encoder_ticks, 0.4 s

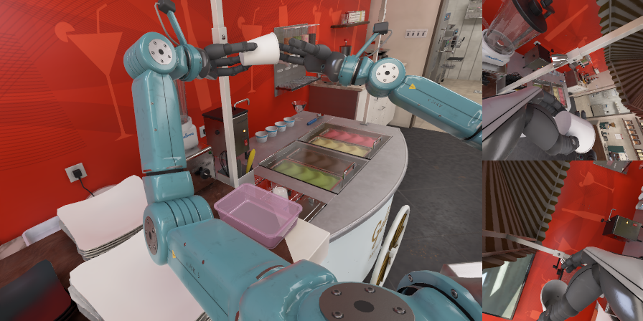R joints 84 -4 -55 57 -85 15 -98, 582 192 457, -13 91 39, 96 22 -18, 89, tips 15 -5 124, 21 98 126, 4 98 125. L joints 68 36 -1 84 79 -84 97, 562 276 449, 23 -97 10, -84 -15 51, 41, tips 15 -16 124, 21 -72 125, 4 -72 125. Torso joints 488. Camera -49 311 521, 88 0 -48, -4 -100 -7
2999,1999,1426,2701,1085,2219,929,89,15,-5,124,21,98,126,4,98,125,2825,2453,2036,3002,2952,1092,3153,41,15,-16,124,21,-72,125,4,-72,125,488

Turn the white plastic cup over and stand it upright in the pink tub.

3003,1998,1410,2703,1072,2204,955,82,15,0,124,21,94,125,4,93,125,2827,2453,2035,2999,2953,1091,3150,26,16,-22,124,21,-68,125,4,-70,124,488
